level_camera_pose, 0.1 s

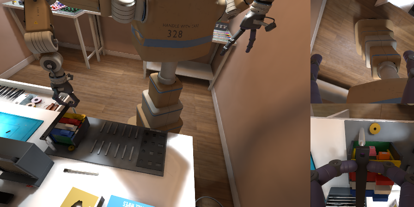R -368 563 472, -1 99 -11, 99 -1 -15, 12, tips 0 -15 129, 0 14 130. L 381 251 588, 0 100 0, -93 0 -38, 126, tips 0 75 146, 0 -74 147. Base. Camera 689, 8 72 69, 99 -11 0
R408641368499599489599499485012t500500500i500500500 L595563397500600500407500462126t500500500i500500500 B500500500

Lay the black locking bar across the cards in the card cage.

R408641368499599489599499485000t500519486i500470477
